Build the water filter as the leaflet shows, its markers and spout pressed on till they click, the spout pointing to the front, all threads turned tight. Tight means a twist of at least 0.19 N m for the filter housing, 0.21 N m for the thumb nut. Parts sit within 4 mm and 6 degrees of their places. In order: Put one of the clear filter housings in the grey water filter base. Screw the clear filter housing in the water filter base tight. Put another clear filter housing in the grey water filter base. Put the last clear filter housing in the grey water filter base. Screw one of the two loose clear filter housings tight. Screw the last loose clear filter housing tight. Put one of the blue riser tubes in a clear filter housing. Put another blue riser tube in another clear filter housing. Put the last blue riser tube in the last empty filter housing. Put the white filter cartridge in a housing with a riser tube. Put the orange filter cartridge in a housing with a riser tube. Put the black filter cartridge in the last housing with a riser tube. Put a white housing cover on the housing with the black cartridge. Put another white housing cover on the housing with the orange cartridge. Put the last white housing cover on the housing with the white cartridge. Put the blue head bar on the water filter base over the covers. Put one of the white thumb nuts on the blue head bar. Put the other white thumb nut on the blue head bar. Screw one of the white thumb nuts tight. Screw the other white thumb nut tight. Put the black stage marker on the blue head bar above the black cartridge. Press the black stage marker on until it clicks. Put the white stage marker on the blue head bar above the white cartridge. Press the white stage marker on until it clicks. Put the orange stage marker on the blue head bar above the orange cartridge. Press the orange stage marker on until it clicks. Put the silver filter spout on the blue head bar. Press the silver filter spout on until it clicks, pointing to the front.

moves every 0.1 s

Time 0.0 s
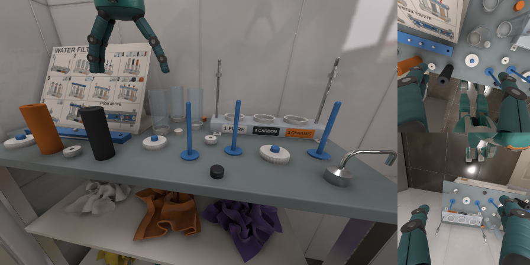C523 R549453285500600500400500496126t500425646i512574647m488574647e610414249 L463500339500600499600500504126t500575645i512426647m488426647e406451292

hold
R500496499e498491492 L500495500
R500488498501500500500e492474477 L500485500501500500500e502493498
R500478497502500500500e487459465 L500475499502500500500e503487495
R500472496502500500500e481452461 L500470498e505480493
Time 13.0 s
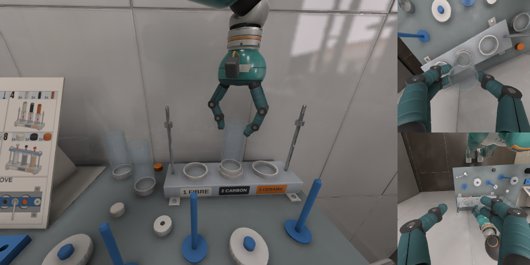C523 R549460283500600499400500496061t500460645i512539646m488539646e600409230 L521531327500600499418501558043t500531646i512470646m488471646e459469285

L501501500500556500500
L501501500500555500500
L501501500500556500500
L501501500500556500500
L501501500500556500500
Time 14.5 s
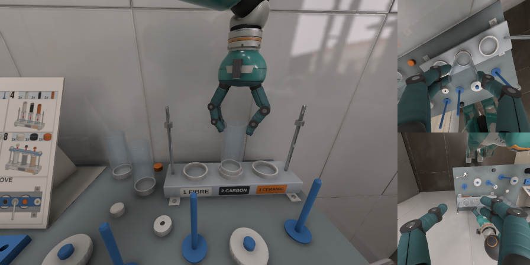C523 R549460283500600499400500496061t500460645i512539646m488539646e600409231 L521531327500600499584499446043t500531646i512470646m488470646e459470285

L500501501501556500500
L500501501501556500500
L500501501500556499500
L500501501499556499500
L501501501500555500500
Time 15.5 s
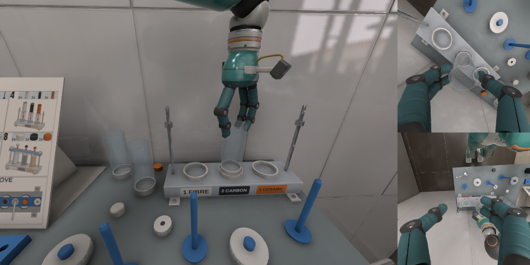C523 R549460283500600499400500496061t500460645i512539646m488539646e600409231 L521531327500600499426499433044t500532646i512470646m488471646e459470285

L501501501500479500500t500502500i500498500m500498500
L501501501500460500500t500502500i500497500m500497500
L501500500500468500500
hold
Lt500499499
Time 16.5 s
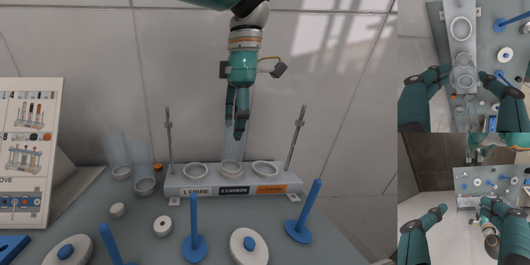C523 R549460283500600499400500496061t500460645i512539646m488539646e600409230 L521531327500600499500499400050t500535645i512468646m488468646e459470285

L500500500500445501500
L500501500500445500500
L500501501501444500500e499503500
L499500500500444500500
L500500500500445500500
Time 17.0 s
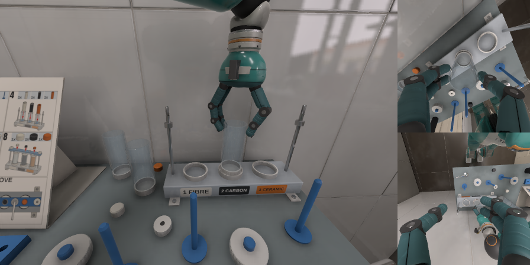C523 R549460283500600499400500496061t500460645i512539646m488539646e600409230 L521531327500600499586500449050t500535645i512468646m488468646e459470285

L500500500500445500500
L501500500500444500500
L500500500500444500500
L500500500500445500500
L500500500500445500500
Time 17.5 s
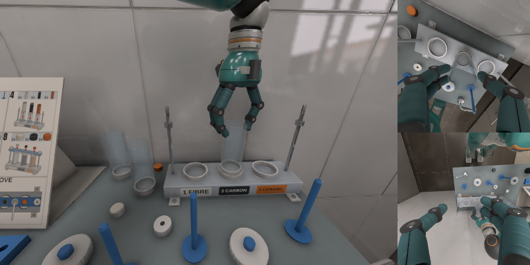C523 R549460283500600499400500496061t500460645i512539646m488539646e600409230 L521531327500600499588500548050t500535645i512467646m488467646e459470285

L500500500500445501500
L500500500500445501500
L500500500500444500500
L500500500500445500500
L500500500500445500500
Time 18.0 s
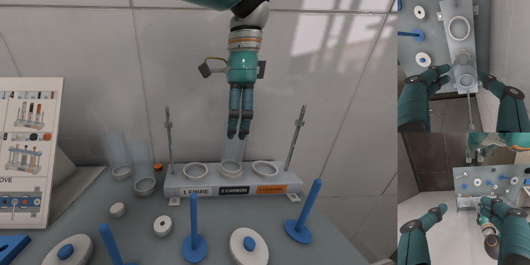C523 R549460283500600499400500496061t500460645i512539646m488539646e600409230 L521531327500600499505501600050t500535645i512467647m488467646e460469285

L500500500500444500500
L500500500500444500500
L500500500500445500500
L500500500500445500500e500503500
L500500500500445500500
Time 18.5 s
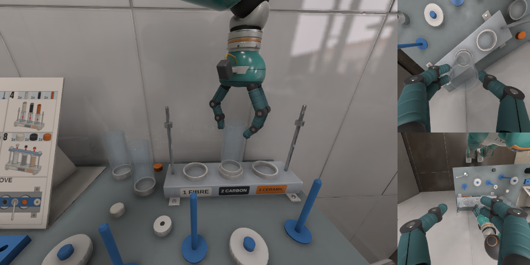C523 R549460283500600499400500496061t500460645i512539646m488539646e600409230 L521531327500600499416501555050t500535645i512467646m488467646e459469285

L500501499500444500500
L500501500500444501500
L500500500500449500500i500504500m500504500
L500499500500469500500i500505500m500505500
L500500500500493500500i500501500m500500501
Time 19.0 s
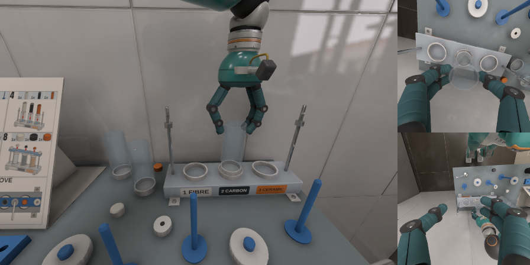C523 R549460283500600499400500496061t500460645i512539646m488539646e600409230 L521531327500600499402500479048t500535645i512470647m488470646e459469285

L501500499500521500500t500495500i500502500m500501500
L500500499500543500500t500490498i500505499m500505499
L500500500500554500500t500486497i500509498m500509498
L500500501500556500500
L501500501500555500500t500486497i500511498m500510498
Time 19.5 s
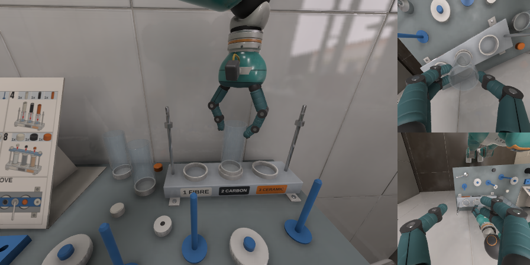C523 R549460283500600499400500496061t500460645i512539646m488539646e600409230 L521532327500600499419500558044t500532645i512470646m488471646e459469285

L501500501500556500500
L501500500500556500500
L501500500500555500500
L501500500500555500500
L500500500500555500500
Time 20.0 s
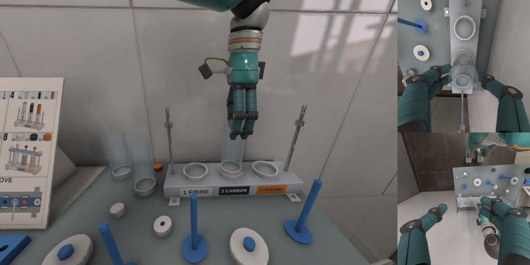C523 R549460283500600499400500496061t500460645i512539646m488539646e600409230 L521532327500600499508501600043t500531645i512470647m488471646e459470285

L500500500500556500500
L501500501500556500500
L501500501500556500500
L500500500500556500500
L500500500500556500500
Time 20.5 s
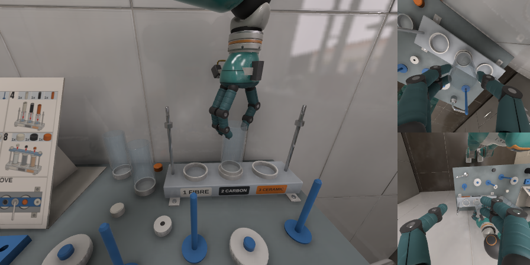C523 R549460283500600499400500496061t500460645i512539646m488539646e600409230 L521532327500600499590501544043t500531645i512470647m488470647e460470285

L500500501500556500500
L500500501500555500500
L500500501500555500500
L500500501500556500500
L500500501500552500500
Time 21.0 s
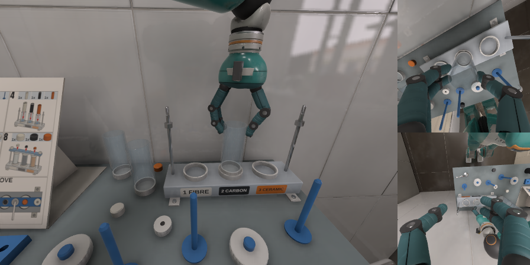C523 R549460283500600499400500496061t500460645i512539646m488539646e600409230 L521532326499600499584500446043t500531645i512470647m488470647e460470285

L500500501500533499500
hold
L500500501500502500500
hold
hold
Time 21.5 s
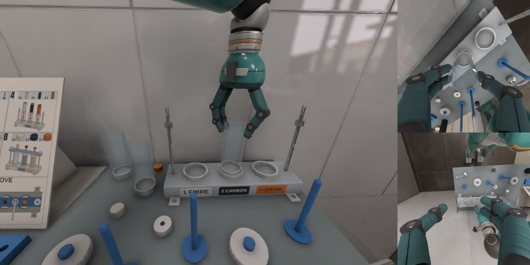C523 R549460283500600499400500496061t500460645i512539646m488539646e600409230 L521532326500600499571500430043t500531645i512470647m488471647e459470285

L500500501500522500500
L500500501500545500500
L500500501500554500500
L501500501499555500500
L501500501499555500500
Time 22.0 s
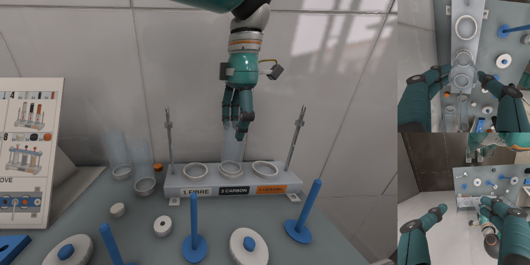C523 R549460283500600499400500496061t500460645i512539646m488539646e600409230 L521532326499600499496499400043t500531645i512471647m488471647e460470285

L501500501500556499500
L501500501500556499500
L501500501500552500500t500490498i500508498m500507498
L501500501500533500500t500496500i500503500m500502500
L501500501500508500500t500501500i500499500m500499500
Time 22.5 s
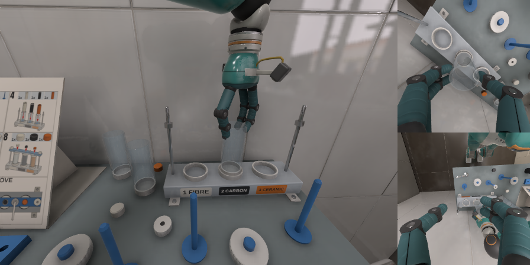C523 R549460283500600499400500496061t500460645i512539646m488539646e600409230 L521532327500600499426499433045t500533646i512471647m488471647e460471285

L500500500500479500500t500502500i500497500m500497500
L500500500500458500500i500497500m500497500
L500500500500448500500
L500500500500447500500
L500500500500447500500m500499500
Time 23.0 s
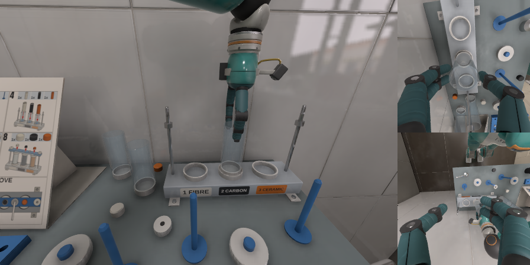C523 R549460283500600499400500496061t500460645i512539646m488539646e600409230 L521532327500600499497499400049t500535646i512468647m488468647e459470285

L500500500500446500500
L500500500500446500500i500498500m500499500e500503500
L500500500500447501500m500499500
L500500500500447501500i500499500
L500500500501447500500
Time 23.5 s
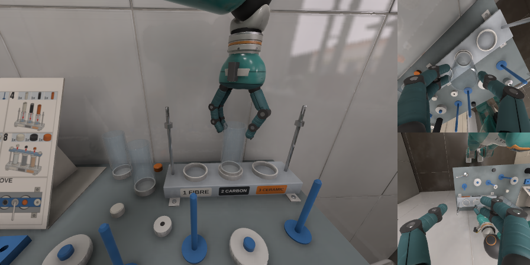C523 R549460283500600499400500496061t500460645i512539646m488539646e600409230 L521532327500600499582500443050t500535646i512467647m488467647e460471285

L500500500501447500500
L500500500500446500500
L500500500500446500500
L500500500500447500500
L500500500500447500500
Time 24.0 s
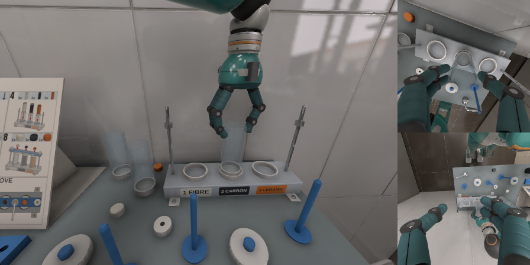C523 R549460283500600499400500496061t500460645i512539646m488539646e600409230 L521532327500600499592500538050t500535646i512467647m488467647e459471285

L500500500500447500500
L500500500500446500500
L500500500500446500500
L500500500500447501500
L500500500500447501500
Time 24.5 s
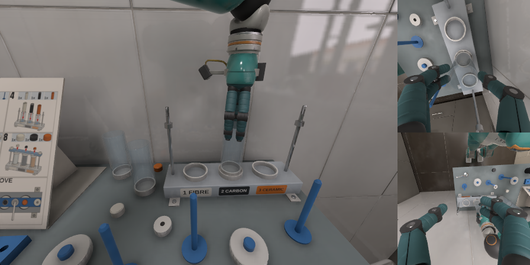C523 R549460283500600499400500496061t500460645i512539646m488539646e600409230 L521532327500600499518501598051t500535646i512467647m488467647e460470285

L500500500500446500500
L500500500500446500500
L500500500500447500500
L500500500500447500500e499503501
L500500500500446500500
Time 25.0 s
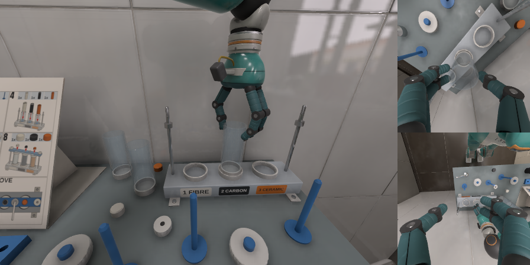C523 R549460283500600499400500496061t500460645i512539646m488539646e600409230 L521532327500600499427501568051t500535646i512467647m488467647e459470285

L500501500500446500500
L500499500500447500500
L500500500500450500500t500496500i500504500m500504500
L500500500500469500500t500499500i500501500m500501500
Lt500495499i500504499m500503499
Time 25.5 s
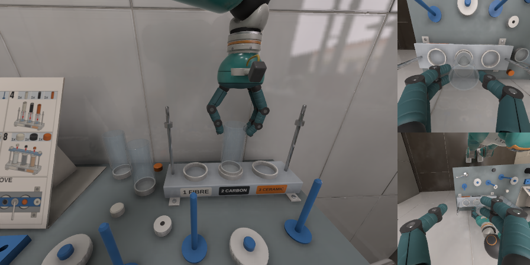C523 R549460283500600499400500496061t500460645i512539646m488539646e600409230 L521532327500600499400500498048t500534646i512468647m488469647e459470285

Lt500491498i500506499m500506499
Lt500486497i500510498m500509498
hold
Lt500486497i500511498m500509499
L501500499500504500500
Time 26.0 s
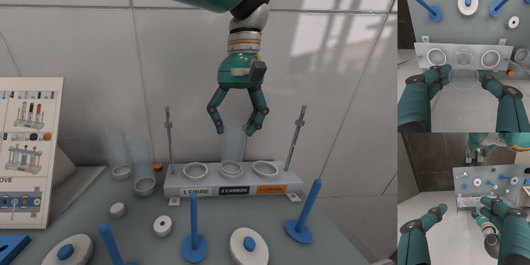C523 R549460283500600499400500496061t500460645i512539646m488539646e600409230 L521532327500600499400500499044t500532645i512470646m488471646e459470285

L501500499500524500500
L501500500500545500500
L501500500500554500500
L500500500500556500500
L500500500500556500500
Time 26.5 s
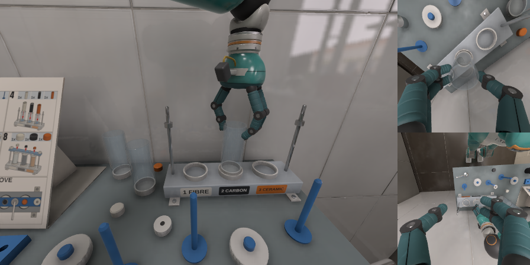C523 R549460283500600499400500496061t500460645i512539646m488539646e600409230 L521532327500600499433501574044t500532645i512470646m488472646e459470285

L500500500500556500500
L500500500500557500500
L500500500500556500500
L499500500500556500500
L499500500500556500500
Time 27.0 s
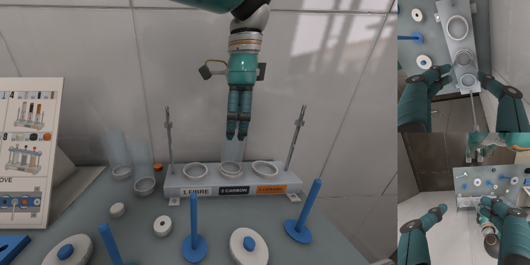C523 R549460283500600499400500496061t500460645i512539646m488539646e600409230 L521532326500600499531501595044t500531645i512470647m488471647e459470285

L499500501500555500500
L500500501501556500500
L500500501501556500500
L499500501500556500500m500510498
L500500502500556500500
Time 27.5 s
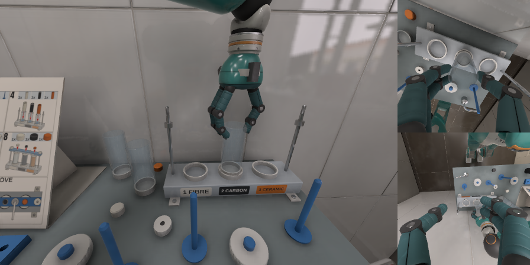C523 R549460283500600499400500496061t500460645i512539646m488539646e600409230 L521532326499600499598501522044t500531645i512469647m488471647e460470285

L500500502500556499500
L500500502500556499500
L500500502500555499500
L501500502500547500500
L501500502500540500500
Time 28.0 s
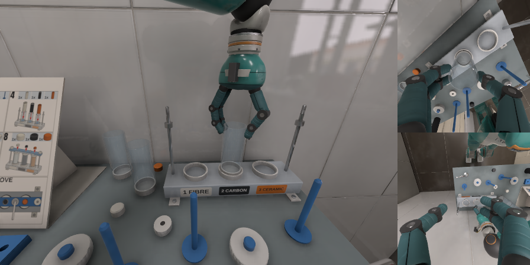C523 R549460283500600499400500496061t500460645i512539646m488539646e600409231 L521532326499600499574500432044t500531645i512470647m488471647e460471285

L501500502500536499500
L501500502500535499500
L501500502500535499500
L502500501500535499500
L502500501500535499500
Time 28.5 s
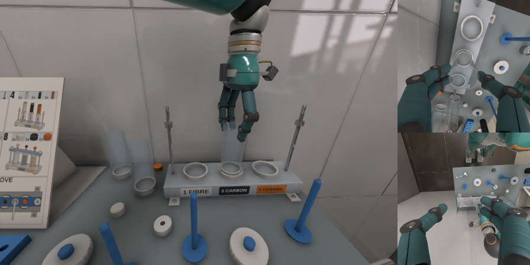C523 R549460283500600499400500496061t500460645i512539646m488539646e600409230 L521532327499600499517499402043t500532646i512470647m488472647e459471285

L500500500500500500500
hold
hold
hold
hold
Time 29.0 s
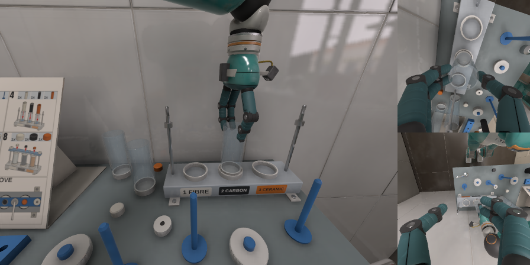C523 R549460283500600499400500496061t500460645i512539646m488539646e600409230 L521532326499600499523499403044t500532646i512470647m488471647e459471285

L501500501500500500500
L501500501500506500500
L500500500500513500500
L500500500500517500500
L500500500499517500500
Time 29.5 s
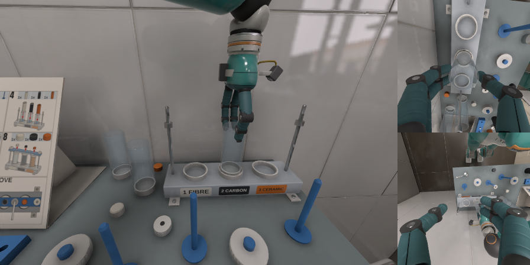C523 R549460283500600499400500496061t500460645i512539646m488539646e600409230 L521532326499600499504499400043t500532645i512470647m488472647e459471285

L501500500499511500500
L501500500
hold
hold
Lt500493499i500505499m500504499
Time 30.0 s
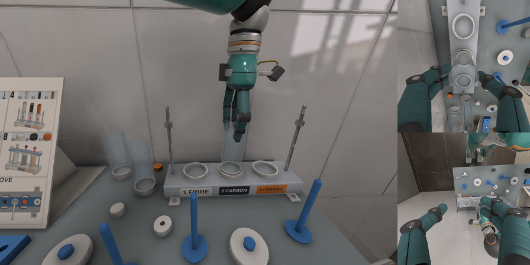C523 R549460283500600499400500496061t500460645i512539646m488539646e600409230 L521532326499600499499499400043t500532646i512470647m488472647e460471285

Lt500499500i500500501m500501500
Lt500502500i500498500m500498500
Lt500503500i500497500m500497500
Lt500504500i500496500m500496500
Lt500504500i500496500m500494500
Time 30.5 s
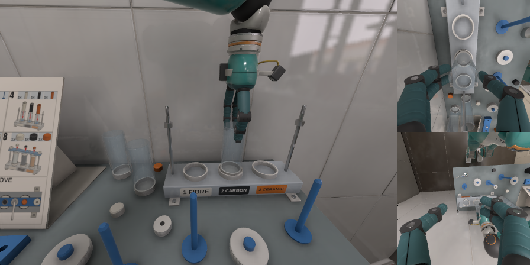C523 R549460283500600499400500496061t500460645i512539646m488539646e600409230 L521532326499600499497499400051t500536646i512467647m488468647e460471285

Lt500502500m500494500
Lm500496500
hold
hold
L500495500
